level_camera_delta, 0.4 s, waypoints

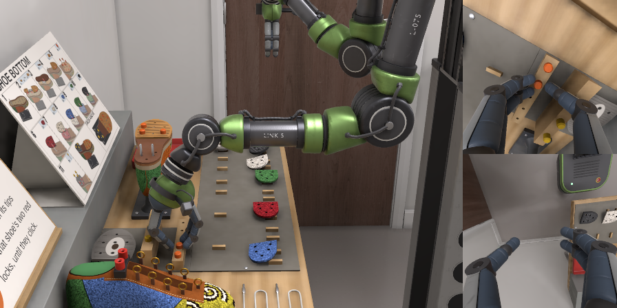R 112 466 1797, 0 100 0, -3 0 -100, 65, tips 0 -41 146, 12 40 146, -12 40 146. L -120 672 1058, 4 100 2, -93 5 -37, 15, tips 0 16 145, 12 -16 147, -12 -16 146. Base. Camera 710, -1 41 91, 100 1 0

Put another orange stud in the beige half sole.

R499500500500500500499t500500500i500500500m500500500 L500502500500500500491t500496500i500507500m500504500 B500500500
